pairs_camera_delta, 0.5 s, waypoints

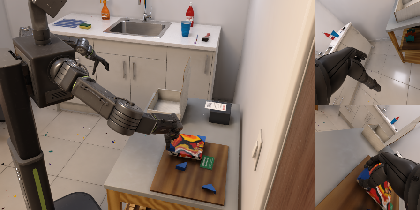R 49 178 1389, -2 86 51, 6 -51 86, 36, tips 13 15 105, 20 62 105, 5 64 105, -8 34 54, -18 34 48. L -349 -208 1873, -2 86 51, -80 29 -52, 81, tips 13 10 103, 18 -89 104, 3 -90 105, -11 -90 102, -24 -88 86. Base. Camera 1763, 2 -86 -51

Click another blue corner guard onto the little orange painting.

R: position x=+4 y=+14 z=+13 rotation rx=-0.1 ry=+1.6 rz=+1.1 grip=-3 thumb thumb_x=+0 thumb_y=+2 thumb_z=-1 index index_x=-1 index_y=+0 index_z=+0 middle middle_x=+0 middle_y=-2 middle_z=+0 ring ring_x=+0 ring_y=+0 ring_z=+0 little little_x=+0 little_y=+0 little_z=+0 | L: position x=+0 y=+0 z=+0 | base forward=+0 left=+0 turn_left=+0.0
